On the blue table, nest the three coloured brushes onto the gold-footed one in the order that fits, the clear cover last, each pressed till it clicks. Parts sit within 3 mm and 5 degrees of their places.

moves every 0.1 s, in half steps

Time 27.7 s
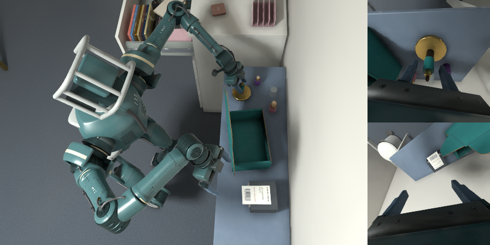C564 R497769327540590482540500591110e418736291 L525848459538591486535500594054e454777517

L489458505504498507500
L506432501506494517500
L528422497509490527500
L552448504510490531500
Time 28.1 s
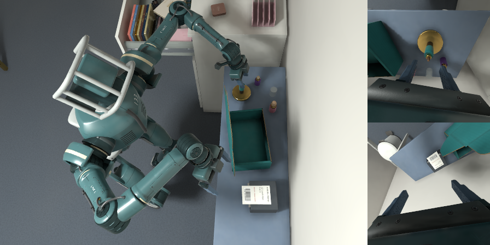C564 R497769327540590482540500591110e418736291 L528835459526596492530500595057e458776515

L564486519510492531500
L568524543509492529500e566492449
L562544561507492527500e556498451
L549544556505492521500e543504458
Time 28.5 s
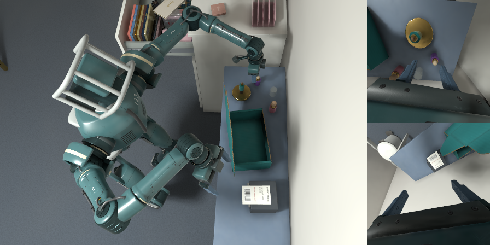C564 R497769327540590482540500591110e418736291 L542840469505600498524501597057e472774505

L534532539505494513500e535506465
L517516520504498507500e519502479
hold
hold
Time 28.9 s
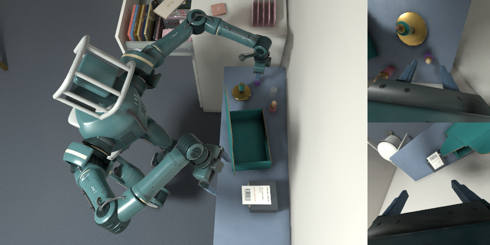C564 R497769327540590482540500591110e418736291 L545843472500600500523500597057e477775500

hold
L502520500
L504540499
L504562499500498500500
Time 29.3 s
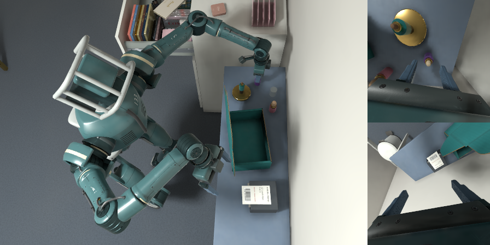C564 R497769327540590482540500591110e418736291 L545848472500600500523500597057e478776499

L504570499
L502564500
L502550500500500498500
L500528500
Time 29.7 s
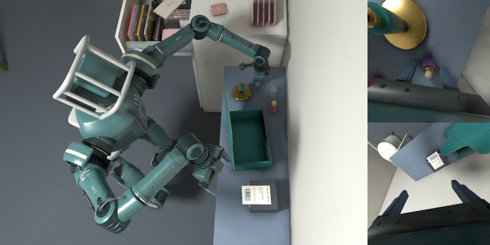C564 R497769327540590482540500591110e418736291 L546861472501600500522500598057e479780497

hold
hold
L502498500500500500460
L502500500500500500460
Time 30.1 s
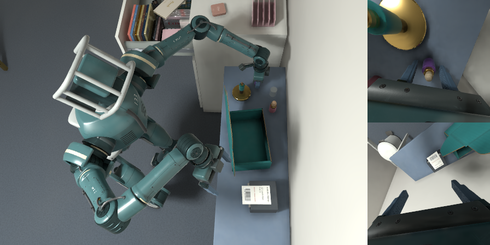C564 R497769327540590482540500591110e418736291 L546861472501600500522500598049e479781497

L500500500500500500460
L500500500500500500460
L500500500500500500465
hold
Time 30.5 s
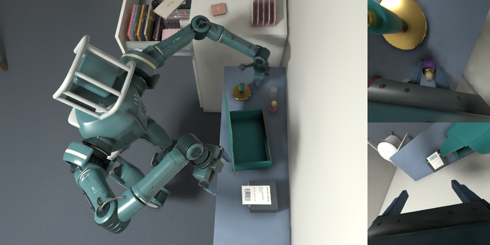C564 R497769327540590482540500591110e418736291 L546861472501600500522500598028e480781497

hold
hold
L498482499500498500500
L493458496500496500500
L480430486500494500500e483470523
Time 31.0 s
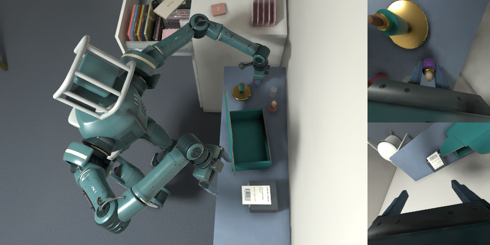C564 R498769327540590482540500591110e418736291 L545856471501600500520500598028e479780498

L468414477500490500500
L457406469500490500500
L453410466500490502500
L441424463500492502500
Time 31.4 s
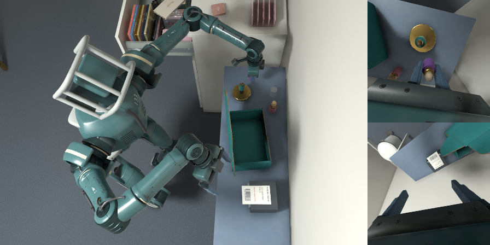C564 R497769327540590482540500591110e418736291 L536837465501600500513500599028e473774504

L433442463500492502500
L441472471
L456498482498496500500
L477510491
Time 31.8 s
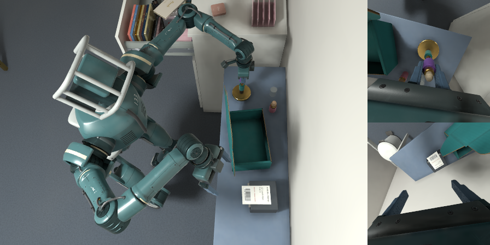C564 R497769327540590482540500591110e418736291 L525832459501600500509500600028e468773508

L491506496
L500502498500500502500
hold
hold
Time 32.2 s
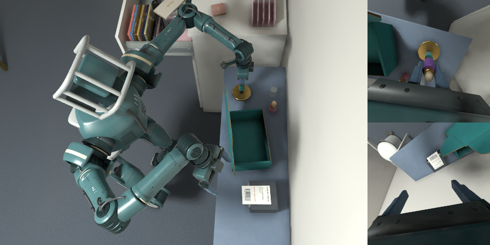C564 R498769327540590482540500591110e418736291 L524832459501600500509500600028e468774508

L504514501
L506526501
L504534501
L502534500
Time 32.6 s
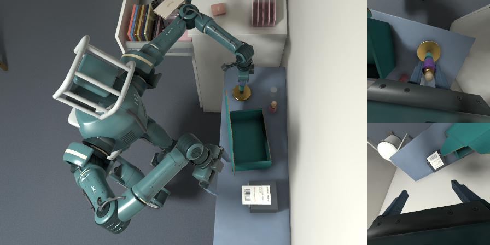C564 R498769327540590482540500591110e418736291 L525838459500600500509500600028e469774508

L500530500
L502522500
L502520500
L500524500
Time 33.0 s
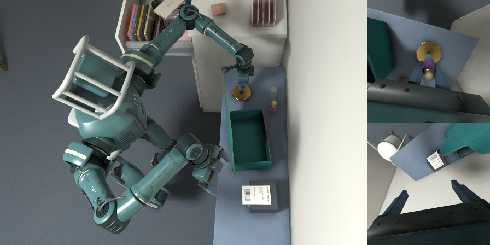C564 R497769327540590482540500591110e418736291 L525841459501600500509500600028e469775507

L500532500
L500538500
L502538501
L502536501
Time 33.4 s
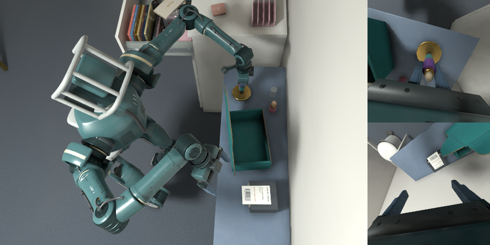C564 R497769327540590482540500591110e418736291 L525841459501600500509500600028e469775507

L500524502
L500512500
L500502500
L500494500
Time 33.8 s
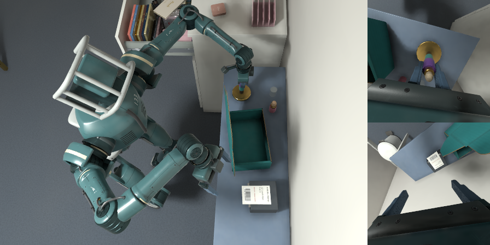C564 R497769327540590482540500591110e418736291 L525841459501600500509500600028e469775508

L500492500
hold
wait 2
L502498500
L502502500500500500529
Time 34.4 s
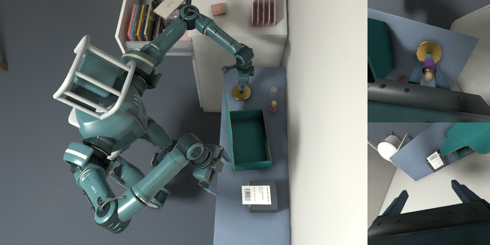C564 R498769327540590482540500591110e418736291 L525841459500600500509500600028e469775508

L500502500
hold
L498504500500500500500
hold
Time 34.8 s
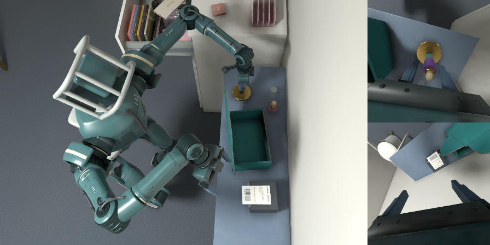C564 R498769327540590482540500591110e418736291 L525841459501600500509500600056e469775507

hold
hold
hold
L502482500500498498500
L506464499
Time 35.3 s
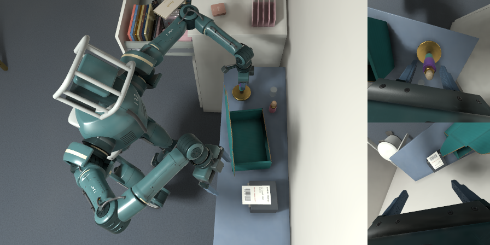C564 R498769327540590482540500591110e418736291 L526839459502600500508500600057e469775508

L520456497501496496500e505486495
L540460494501492494500e517484484
L565478480500490490500e534484469
L581496461500490490500e552494450
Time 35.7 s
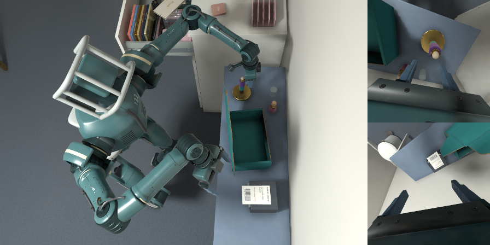C564 R497769327540590482540500591110e418736291 L536833456507600500503500600057e473772504

L582506441500492490500e560494436
L574514426500492492500
L569518421500494492500
L566524424501494494500
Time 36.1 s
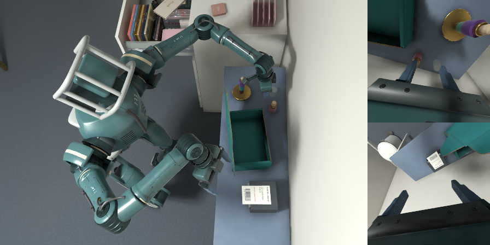C564 R497769327540590482540500591110e418736291 L551836441512599500498500600057e485772489

L552522442501496494500
L536516460
L516510482
hold
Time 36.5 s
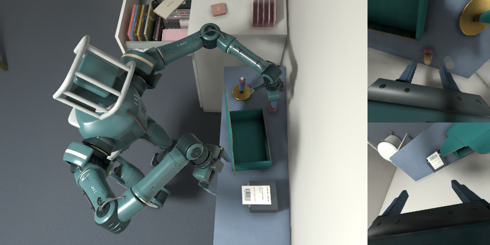C564 R497769327540590482540500591110e418736291 L558839434514599501496500600057e491774479

L500500500
hold
L500500500
hold
L502510500
L504524499
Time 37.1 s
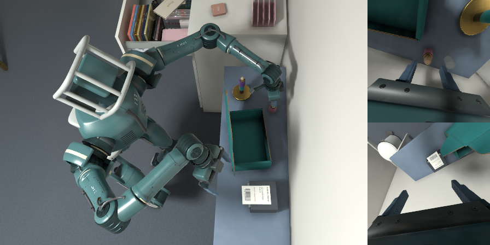C564 R497769327540590482540500591110e418736291 L558839434514599501496500600057e491774479

L506542499
L506556499
L508566498
L510568498e505522480
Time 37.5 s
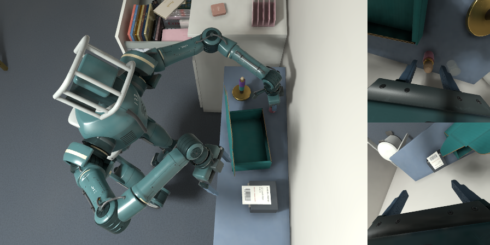C564 R497769327540590482540500591110e418736291 L559850434514599501496500600057e492779476

L508562498
L506548499
L504532499
hold
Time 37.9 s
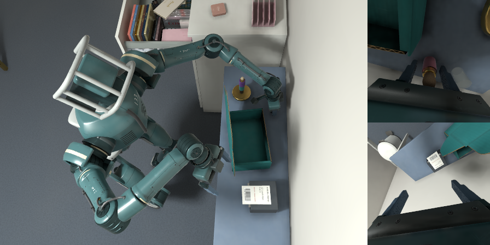C564 R497769327540590482540500591110e418736291 L560861434514599501496500600057e493783472

L500504500
hold
L500500500500500500460
L500500500500500500460
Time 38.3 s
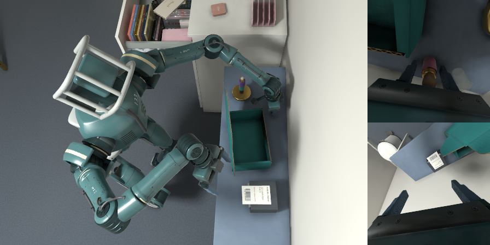C564 R497769327540590482540500591110e418736291 L560861434514599501496500600052e493783472

L500500500500500500460
L500500500500500500460
L500500500500500500462
hold
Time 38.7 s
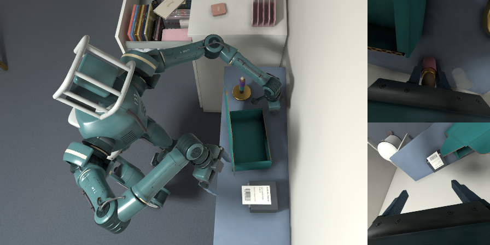C564 R497769327540590482540500591110e418736291 L560861434514599501496500600030e493783472

hold
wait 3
L496482501
L489464505
L477438516
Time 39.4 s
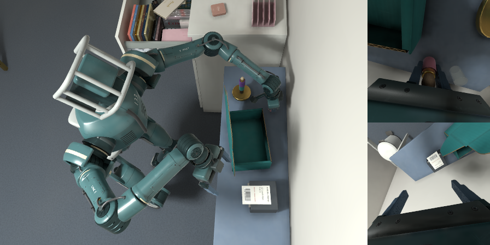C564 R498769327540590482540500591110e418736291 L559858434514599501496500600030e493782474

L464424528
L454418538
L447420542
L445422544e455470569
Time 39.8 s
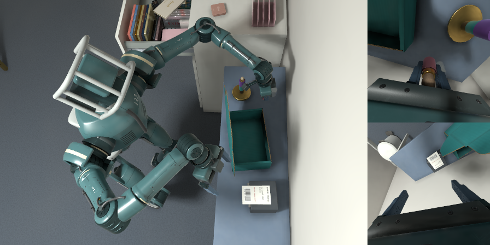C564 R498769327540590482540500591110e418736291 L549839442515599500496500600030e486775488

L445422544e454472563
L443426545e454478557
L440432548
L432446550
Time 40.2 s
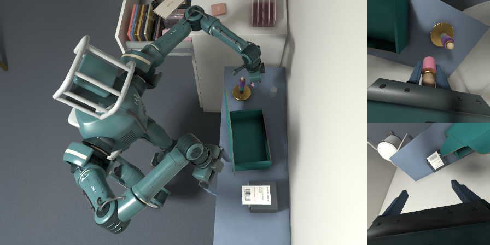C564 R498769327540590482540500591110e418736291 L537824452515599500496500600030e476770501

L428464551
L440488540
L459506527
L481510513
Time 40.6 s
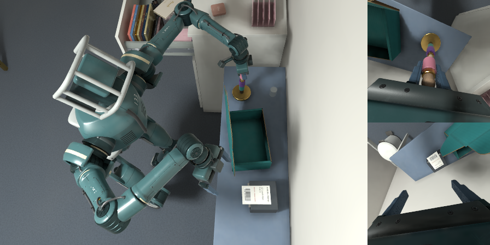C564 R497769327540590482540500591110e418736291 L526822459514599501496500600030e465772510

L495506503
hold
hold
L500514502
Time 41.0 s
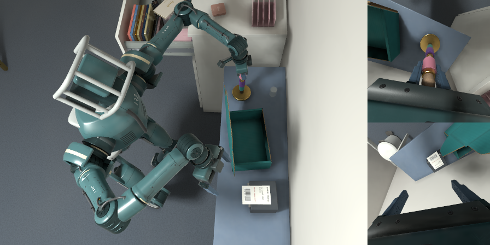C564 R497769327540590482540500591110e418736291 L526822459514599501497500600030e465773511

L500528502
L500536502
L502534500
L500528500
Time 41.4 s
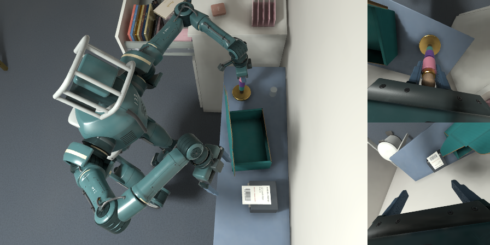C564 R497769327540590482540500591110e418736291 L526829459514599501496500600031e465774511

L500522500
L502524500
L502524500
L502532501
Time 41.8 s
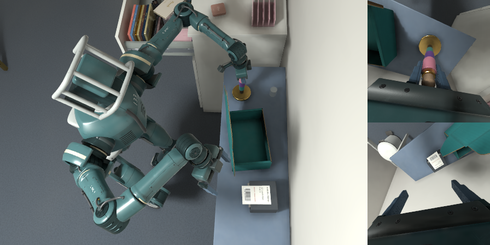C564 R497769327540590482540500591110e418736291 L526831459515599501496500600030e465774511

L502540501
L502540501499500502500
L502536501
L500524500
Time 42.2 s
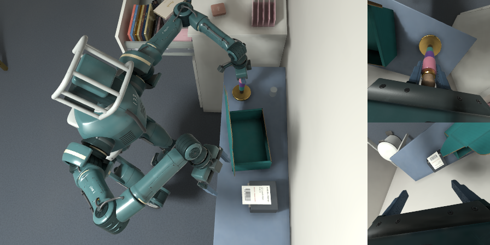C564 R497769327540590482540500591110e418736291 L526831459515599500496500600030e464774511

L500512500
L500502500
L500494500
hold
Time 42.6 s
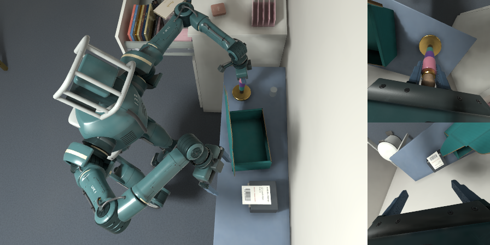C564 R498769327540590482540500591110e418736291 L526831459515599500496500600030e464774511

hold
hold
hold
L498500500
L498504500500500500530
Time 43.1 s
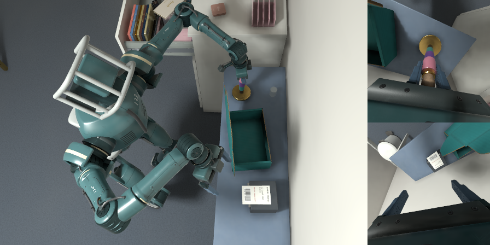C564 R497769327540590482540500591110e418736291 L526831459515599500496500600030e464774511

L500506500
hold
L500502500
hold
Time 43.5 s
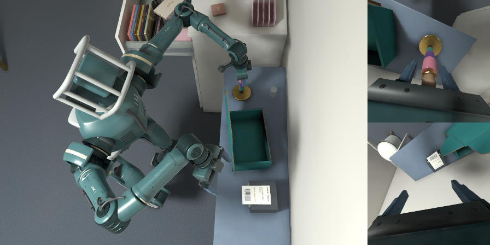C564 R497769327540590482540500591110e418736291 L526832459514599500496500600060e464774511

hold
hold
hold
L498484500500498500500
L498468500500498498500
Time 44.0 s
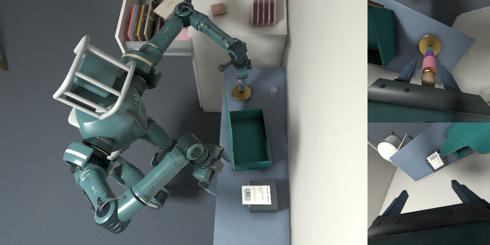C564 R498769327540590482540500591110e418736291 L526830459515599500496501600060e464774511

L506454501501496496500
L521454501501496496500
L547478497501496496500
L568508491501494496500e539486468
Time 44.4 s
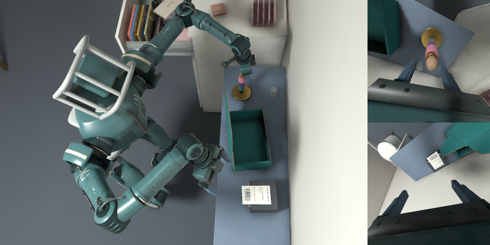C564 R497769327540590482540500591110e418736291 L532823459518598501493500600060e466773510

L582530480501494496500
L585536469501494494500
L578552466502492491500
L571562472501490489500
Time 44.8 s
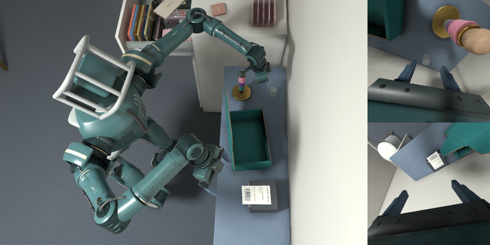C564 R497769327540590482540500591110e418736291 L549832453522598503487500599060e478772499

L561572489501492489500
L553576507502494491500
L539562515501496494500
L524542513e508508490
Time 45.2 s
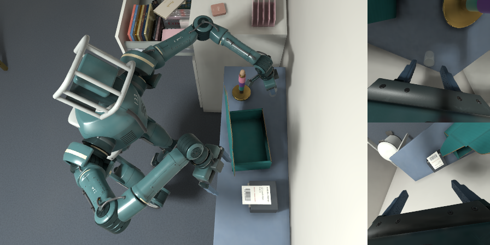C564 R498769327540590482540500591110e418736291 L559846454526596505483500599060e483776492

L510520508
hold
hold
hold
L504514499
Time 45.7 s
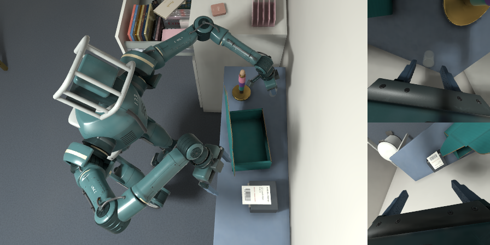C564 R497769327540590482540500591110e418736291 L560848455527596505483500599060e484776491

L508528500
L513544501500498498500
L515552502
L513548503
